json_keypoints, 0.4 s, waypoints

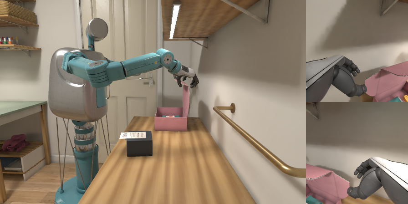R 664 -234 289, 6 66 -75, 100 -2 6, 40, tips 15 19 124, 21 74 125, 4 74 125. L 670 241 289, 3 -66 -75, -100 2 -6, 40, tips 15 -19 124, 21 -74 126, 4 -74 125. Base. Camera 551 -1184 378, -6 98 -19, 100 6 0
{"right": {"points": [657.8, -313.0, 378.4, 634.5, -233.1, 286.9, 694.4, -234.2, 290.3], "thumb": [15.2, 19.1, 124.2], "index": [21.2, 74.5, 125.4], "middle": [4.0, 73.9, 125.0]}, "left": {"points": [666.0, 320.7, 378.7, 640.2, 242.0, 286.9, 699.8, 240.9, 290.5], "thumb": [15.4, -19.4, 124.5], "index": [20.9, -74.2, 125.6], "middle": [4.3, -74.1, 125.1]}, "base": [0.0, 0.0, 0.000]}

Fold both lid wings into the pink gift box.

{"right": {"points": [694.8, -309.3, 350.7, 664.5, -226.3, 264.3, 723.7, -227.3, 262.9], "thumb": [14.7, 19.1, 124.6], "index": [21.2, 74.0, 125.3], "middle": [3.8, 73.3, 125.1]}, "left": {"points": [704.2, 316.3, 355.3, 670.5, 233.9, 269.4, 730.6, 232.7, 268.0], "thumb": [15.5, -19.1, 124.5], "index": [20.9, -74.4, 125.6], "middle": [4.3, -74.2, 125.2]}, "base": [0.1, -0.5, 0.000]}
